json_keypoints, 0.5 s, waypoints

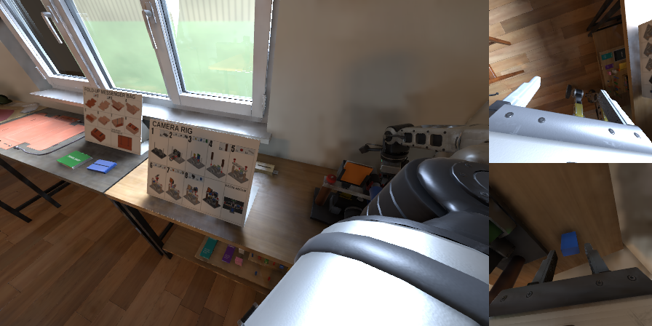R 79 -726 65, -25 -6 -97, 23 -97 0, 53. L 391 281 337, 15 0 -99, 0 -100 0, 110. Base. Head -40 41. Camera 104 -54 537, 58 -48 -66, -64 -76 0
{"right": {"points": [108.6, -718.8, 180.7, 70.1, -690.7, 64.8, 87.2, -761.2, 64.7]}, "left": {"points": [373.5, 281.7, 455.6, 391.2, 216.3, 337.1, 391.4, 346.3, 336.7]}, "base": [0.0, 0.0, 0.000], "head": [-0.700, 0.720]}

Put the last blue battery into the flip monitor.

{"right": {"points": [103.9, -719.6, 166.2, 65.9, -691.5, 50.2, 82.8, -762.0, 50.2]}, "left": {"points": [373.5, 281.8, 455.5, 391.2, 216.4, 337.1, 391.4, 346.4, 336.7]}}
